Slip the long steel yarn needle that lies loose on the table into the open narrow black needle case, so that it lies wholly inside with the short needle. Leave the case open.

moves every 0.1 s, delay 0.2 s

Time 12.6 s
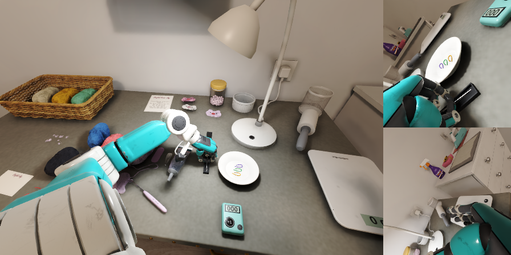C541 R568536265474490596585544528064t510492581i514569582m503570583r492570580l481569568e565572193 L510599326507600496400507498000t511475572i513467573m504471542r493472538l486473534e451569294

hold
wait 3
L499499500
hold
hold
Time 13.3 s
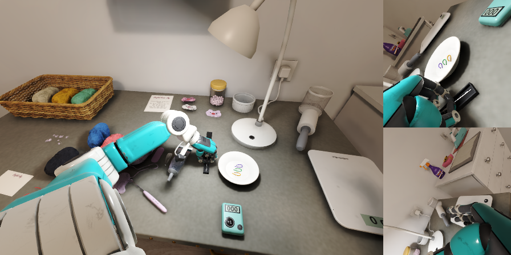C541 R568536265474490596585544528064t510492581i514569582m503570583r492570580l481569568e565572193 L510599326507600496400507498000t511475572i513467573m504471542r493472538l486473534e451569294

hold
L500499498
L500499497t502493496m500499499r500499499l500499499
L500499497
Lt502495497i501505497
Lt500498499i500502499m500501500r500501500l500501501
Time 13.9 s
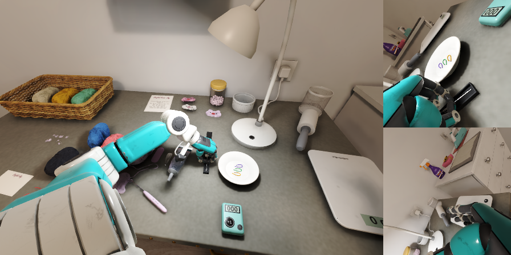C541 R568536265474490596585544528064t510492581i514569582m503570583r492570580l481569568e565572193 L510599325507600496400507498000t511475572i513467573m504470541r493472537l485472534e451569294

Lt500501500i500499500m500501501r500501501l500501501
Lt500503500i500497500
Lt500508501i499490500m500500501r500500501l500500501
Lt500505500i499491500m500500501r500501502
